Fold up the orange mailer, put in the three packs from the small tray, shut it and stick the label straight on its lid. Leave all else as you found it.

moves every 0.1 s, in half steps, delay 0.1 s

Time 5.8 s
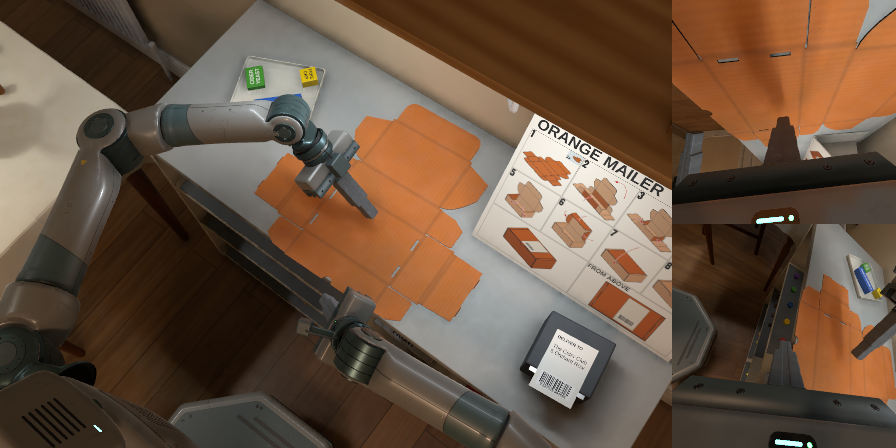C567 R467805338472577558552462576000e554751248 L492802379551577463558501582000e371756401

hold
hold
L498500500500500500500
hold
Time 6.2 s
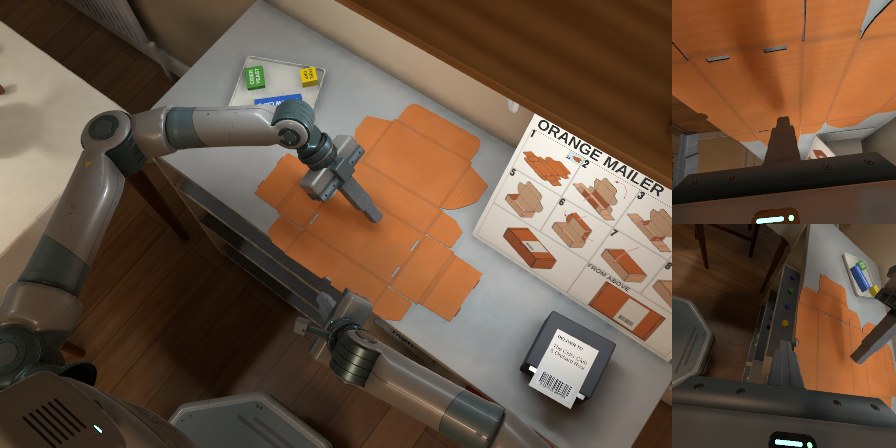C567 R466805339472576559555462575000e553754249 L493802378552577462559500581000e373757401

hold
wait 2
L496496497
R496498497 L496494497
hold
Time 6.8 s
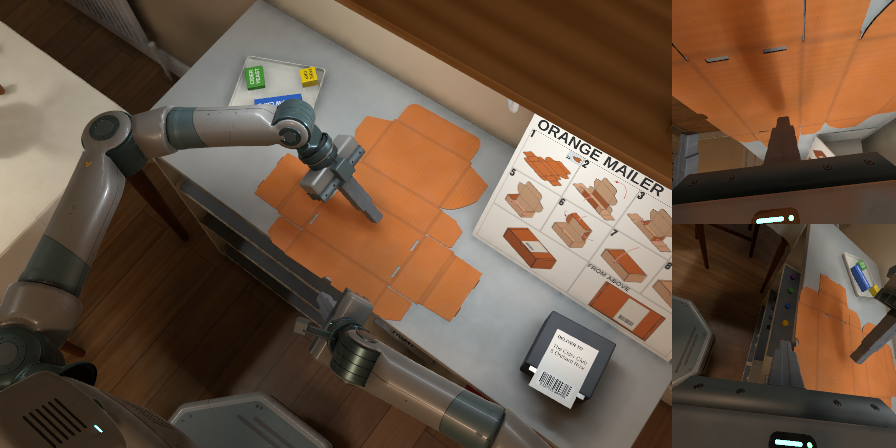C567 R466805339472576559555462575000e553754249 L493803378552577462559500581000e373757401

hold
hold
R496498501 L495518503
R495498503 L493536507
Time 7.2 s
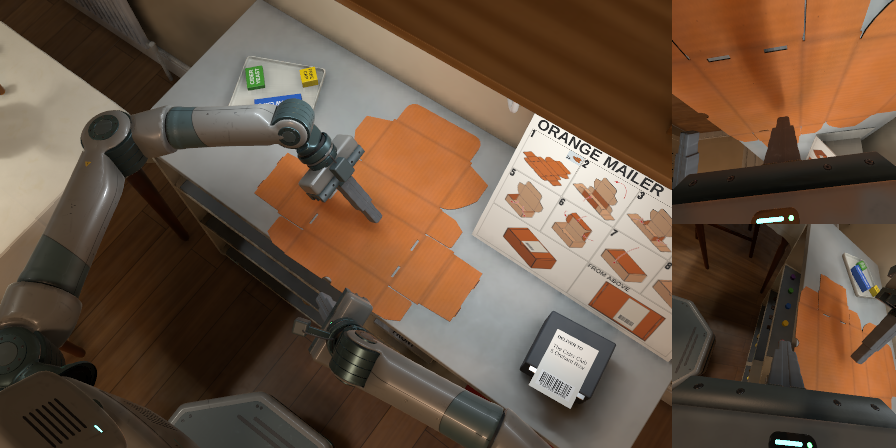C567 R466805339472576559555462575000e553754249 L493802378552577462559500581000e373757401

L493540507
L495528503
L498518500
L499516496
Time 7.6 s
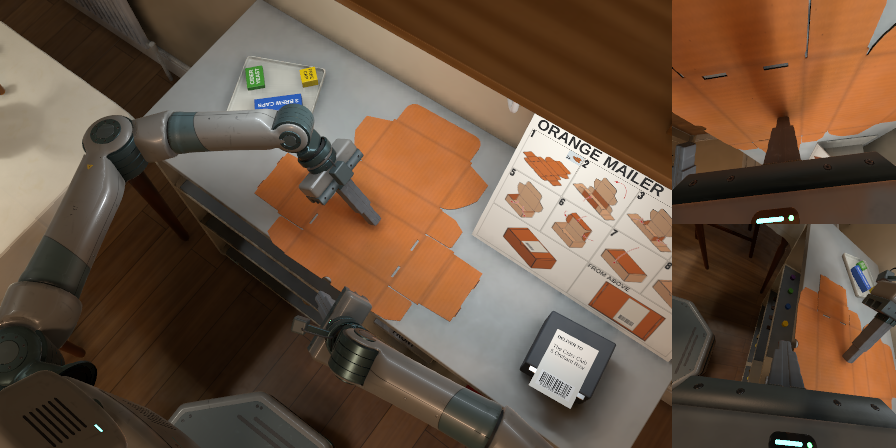C567 R465805339472576559555463575000e553754250 L492808379552576462559500581000e372761400

L494518491
R498500500 L491518484
L487518475
L486518471
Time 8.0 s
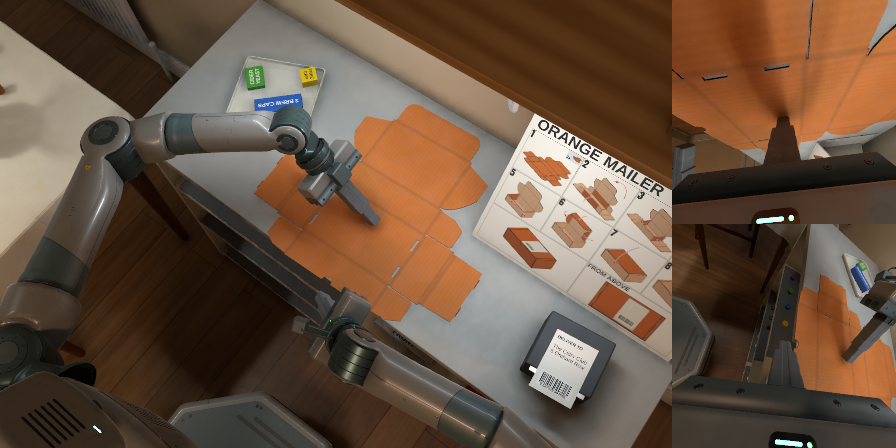C567 R465805339472576559555462575000e553754250 L491808379553576463559499581000e371761400

L489518475
hold
hold
hold
